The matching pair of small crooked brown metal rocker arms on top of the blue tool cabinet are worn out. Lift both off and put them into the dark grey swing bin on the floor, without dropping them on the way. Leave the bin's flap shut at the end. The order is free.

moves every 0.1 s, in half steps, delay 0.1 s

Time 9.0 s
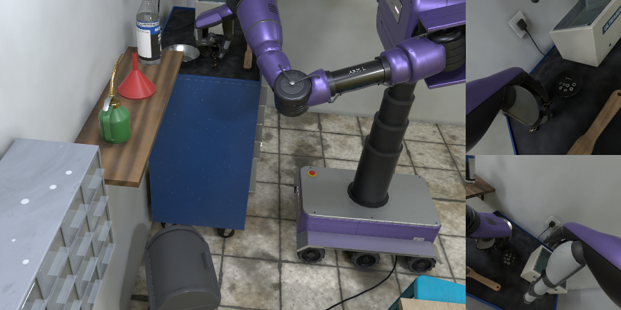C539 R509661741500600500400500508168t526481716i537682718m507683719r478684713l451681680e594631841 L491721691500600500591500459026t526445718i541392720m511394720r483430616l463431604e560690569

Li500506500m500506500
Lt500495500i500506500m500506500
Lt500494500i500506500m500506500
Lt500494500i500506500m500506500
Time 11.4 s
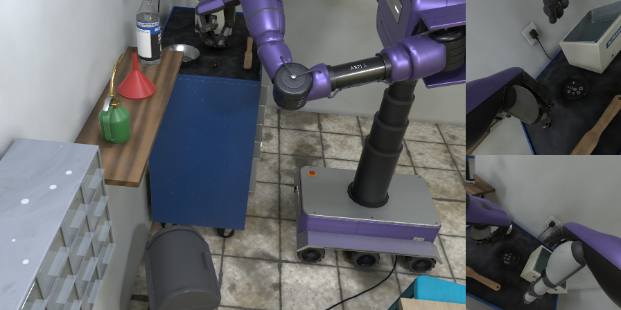C539 R509661741500600500400500508168t526481716i537682718m507683719r478684713l451681680e594631841 L493703681498600500593502462005t526436717i542402719m511406719r482425598l461427589e560683560

L522506392498488496500e526514423
L520514392498488496500e530518425
L518518394498488496500e534516425
L514522392496488494500
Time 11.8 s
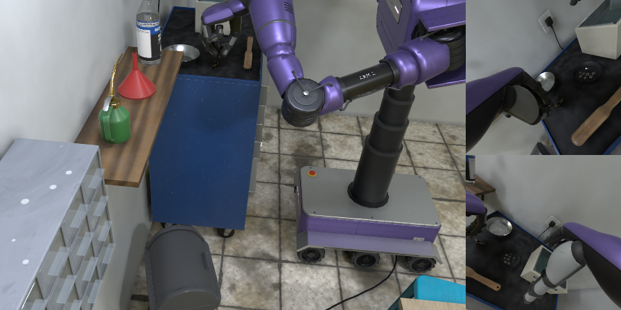C539 R508661741500600500400500508168t526481716i537682718m507683719r478684713l451681680e594631841 L497705658496600502596504471005t526436717i542402719m511406719r482425598l461427589e568687539

L510526392496488494500
L506530394496488494500
L502532394496488496500
L500536394496486496500
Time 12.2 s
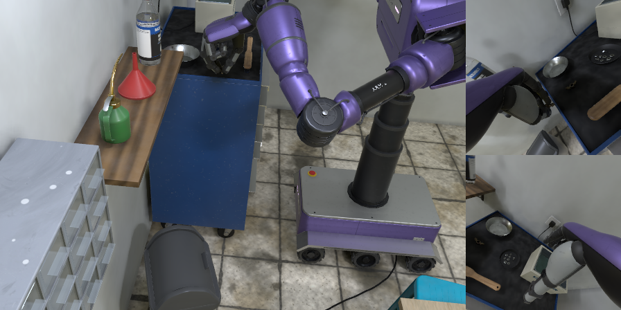C539 R508661741500600500400500508168t526481716i537682718m507683719r478684713l451681680e594631841 L499711634497600501598503480005t526436717i542402719m511406719r482425598l461427589e580690521

L498538396496486496500e547508441
L492542400496488498500
L488546402496486498500
L486550404498486498500
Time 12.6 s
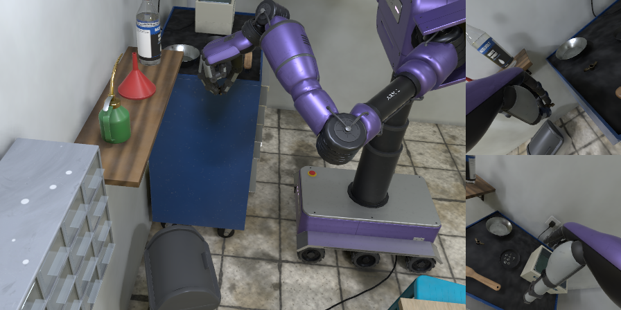C539 R509661741500600500400500508168t526481716i537682718m507683719r478684713l451681680e594631841 L498720612497600500599503489005t526436717i542402719m511406719r482425598l461427589e593692507

L482552406498486500500
L478554408498486500500
L476556412498486502500e535510473
L472560417498486502500
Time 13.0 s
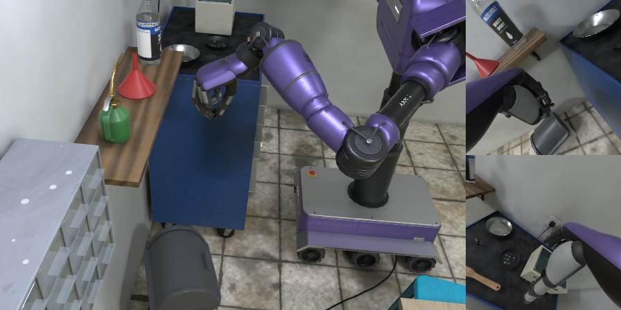C539 R508661741500600500400500508168t526481716i537682718m507683719r478684713l451681680e594631841 L493732591499600500600501500005t526436717i542402719m511406719r482425598l461427589e604693497

L470562419498486502500
L466566423498488504500
L464566425500488506500
L462568429500486504500
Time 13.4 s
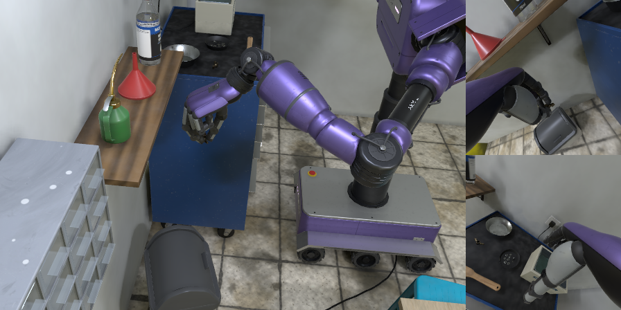C539 R508661741500600500400500508168t526481716i537682718m507683719r478684713l451681680e594631841 L485747573499600499600501508005t526436717i542402719m511406719r482425598l461427589e612695492

L461568431498486504500
L457570435498486506500e494528516
L455574437498486506500e490530520
L455574439498486506500e485534526
